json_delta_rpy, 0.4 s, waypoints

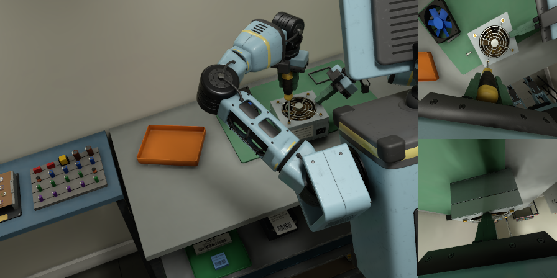R 553 21 113, 3 80 -60, -100 3 0, 0. L 503 151 265, 1 -1 -100, -65 -76 0, 31. Base. Camera -572 575 1235, 69 -10 -71, -26 -96 -13

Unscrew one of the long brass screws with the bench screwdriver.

{"right": {"position": {"x": -0.3, "y": -0.4, "z": -7.9}, "rotation": {"roll": -0.9, "pitch": 0.4, "yaw": 0.0}}, "left": {"position": {"x": -0.7, "y": 2.5, "z": -2.0}, "rotation": {"roll": 0.3, "pitch": 0.5, "yaw": 53.8}, "grip": 0.00}, "base": {"forward": -0.1, "left": 0.1, "turn_left": 0.0}}
